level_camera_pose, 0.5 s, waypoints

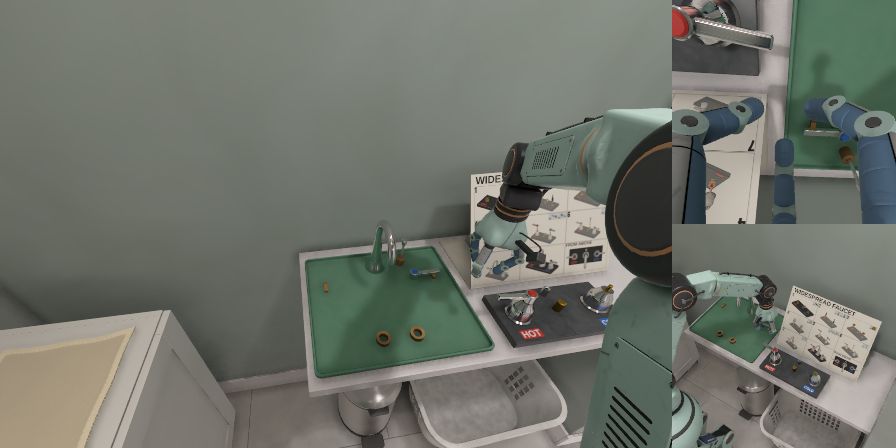R 338 473 432, 0 100 0, -95 0 31, 39, tips 0 -28 146, 23 14 147, -23 14 147. Base. Camera 604, 0 63 78, 100 0 0
R585618358500600500405500531039t500500500i500500500m500500500 B500500500

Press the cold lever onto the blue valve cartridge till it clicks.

R553631377500600500438500578037t500501500i500499500m500499500
